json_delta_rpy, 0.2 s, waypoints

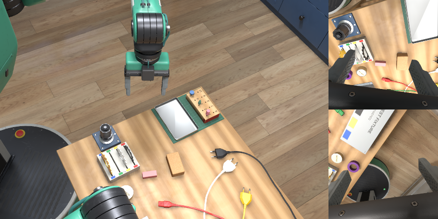R 614 -322 275, 0 0 -100, 0 -100 0, 110. L 550 117 208, 4 -16 -99, 95 31 -1, 88. Camera 692 -464 1019, -8 55 -83, 97 25 7

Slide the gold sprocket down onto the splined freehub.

{"right": {"position": {"x": 0.0, "y": -0.1, "z": -0.5}}, "left": {"position": {"x": -13.2, "y": -39.8, "z": -18.1}, "rotation": {"roll": -5.8, "pitch": -1.5, "yaw": -14.4}}}
